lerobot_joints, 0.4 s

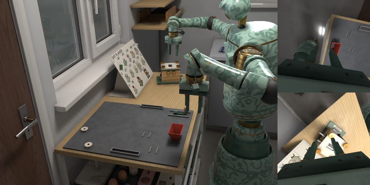R joints 110 71 -93 104 -124 116 -66, 473 -400 178, 1 1 -100, -86 50 0, 48. L joints 106 100 -79 125 147 -132 -26, 321 453 212, -1 1 -100, 99 -17 -1, 38. Torso joints 263. Base. Camera 325 1478 772, 19 -88 -43, -98 -19 -5
{"right_j1.pos": 110.4, "right_j2.pos": 70.9, "right_j3.pos": -93.1, "right_j4.pos": 103.6, "right_j5.pos": -124.1, "right_j6.pos": 116.1, "right_j7.pos": -65.6, "right_grip.pos": 44, "left_j1.pos": 106.2, "left_j2.pos": 100.1, "left_j3.pos": -79.1, "left_j4.pos": 125.2, "left_j5.pos": 146.8, "left_j6.pos": -131.6, "left_j7.pos": -25.6, "left_grip.pos": 35, "t1.pos": 262.9, "forward.pos": 0.0, "left.pos": 0.0, "turn_left.pos": 0.0}

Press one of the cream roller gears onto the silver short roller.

{"right_j1.pos": 110.4, "right_j2.pos": 70.8, "right_j3.pos": -93.1, "right_j4.pos": 103.6, "right_j5.pos": -124.1, "right_j6.pos": 116.2, "right_j7.pos": -65.6, "right_grip.pos": 44, "left_j1.pos": 106.2, "left_j2.pos": 100.2, "left_j3.pos": -79.1, "left_j4.pos": 125.1, "left_j5.pos": 146.8, "left_j6.pos": -131.6, "left_j7.pos": -25.7, "left_grip.pos": 35, "t1.pos": 262.8, "forward.pos": 11.8, "left.pos": 87.0, "turn_left.pos": 6.7}
